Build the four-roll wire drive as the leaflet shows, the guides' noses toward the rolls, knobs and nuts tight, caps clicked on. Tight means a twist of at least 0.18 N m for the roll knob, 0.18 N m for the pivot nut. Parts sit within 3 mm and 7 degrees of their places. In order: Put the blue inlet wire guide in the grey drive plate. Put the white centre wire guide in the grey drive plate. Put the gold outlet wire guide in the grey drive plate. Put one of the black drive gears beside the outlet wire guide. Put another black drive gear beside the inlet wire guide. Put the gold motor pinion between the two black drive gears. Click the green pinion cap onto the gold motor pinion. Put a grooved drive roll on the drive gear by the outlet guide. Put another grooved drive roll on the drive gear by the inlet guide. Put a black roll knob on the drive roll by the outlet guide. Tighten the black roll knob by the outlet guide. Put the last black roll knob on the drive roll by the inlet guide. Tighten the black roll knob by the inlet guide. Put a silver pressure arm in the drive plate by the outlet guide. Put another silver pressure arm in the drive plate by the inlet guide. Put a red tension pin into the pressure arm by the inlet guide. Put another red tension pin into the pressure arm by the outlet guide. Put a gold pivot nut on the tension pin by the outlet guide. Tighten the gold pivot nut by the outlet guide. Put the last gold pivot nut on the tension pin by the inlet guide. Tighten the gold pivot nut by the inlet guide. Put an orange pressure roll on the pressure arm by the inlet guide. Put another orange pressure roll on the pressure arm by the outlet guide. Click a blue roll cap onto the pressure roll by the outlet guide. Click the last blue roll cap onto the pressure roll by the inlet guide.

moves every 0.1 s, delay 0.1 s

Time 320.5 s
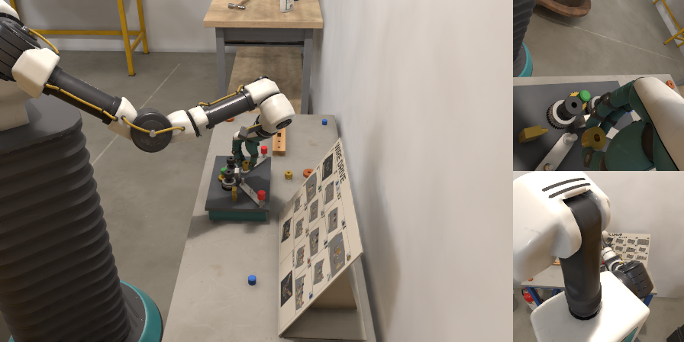C535 R491689532500600500430500572019t515528624i524562625m506562625r490543556l478542551e434641499

B484474514
B485477513
B487480511
B490483509
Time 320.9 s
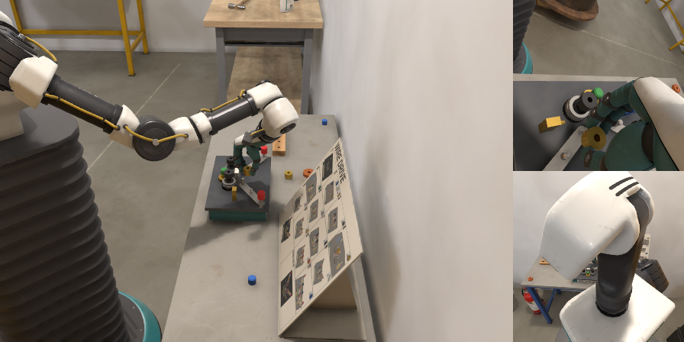C535 R492689526500600500427500569019t515528624i524562625m506562625r490543556l478542551e437642490

B492486507
B493489506
B495493504
B498497502
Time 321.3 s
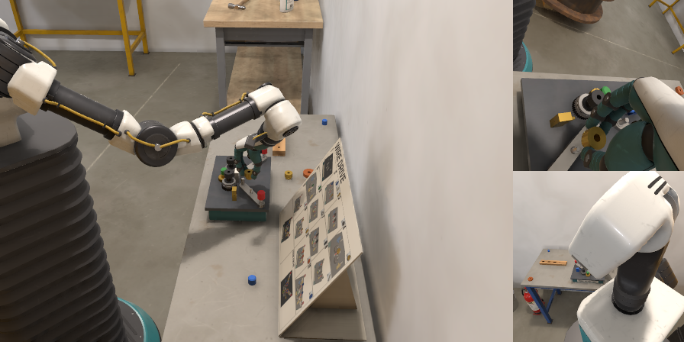C535 R493689522500600500426500567019t515528624i524562625m506562625r490543556l478542551e438642485

hold
hold
hold
hold
